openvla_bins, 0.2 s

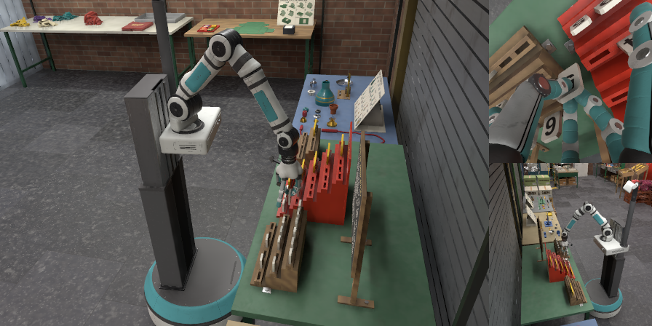R 188 117 1635, 10 85 52, 97 4 -25, 5, tips 0 -10 146, 93 -30 144, 6 8 147, -7 9 146, -98 -32 141. Base. Camera 1144, -5 -84 -54

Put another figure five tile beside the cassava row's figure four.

145 115 145 128 126 128 0 128 128 128 127 129 129 128 128 128 128 128 128 128 128 128 128 128 128
